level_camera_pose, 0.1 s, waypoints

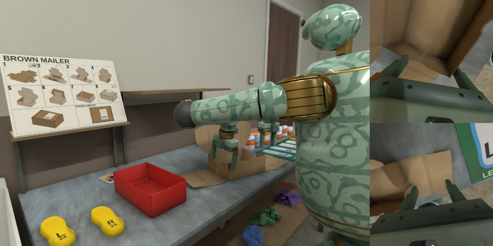R 434 322 1119, -6 100 -3, 89 7 45, 68. L 165 344 936, -9 99 14, 59 17 -79, 109. Base. Camera 422, 0 17 99, 100 2 0
R609580530494600497589507545068 L541586484491599514559517421109 B500500500

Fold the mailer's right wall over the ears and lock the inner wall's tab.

R616589533489599494588513545068 L541588484492599513559515421110 B500501500
